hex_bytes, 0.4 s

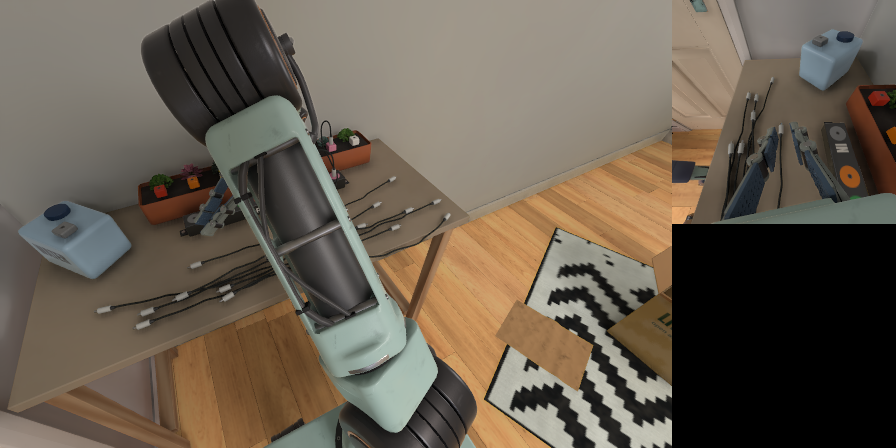R -276 457 455, -64 69 -35, -60 -15 79, 24. Base. Camera 1347, 0 71 70, 100 0 0

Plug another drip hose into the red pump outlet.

7A6777AF4792A0BA64C4E800800800
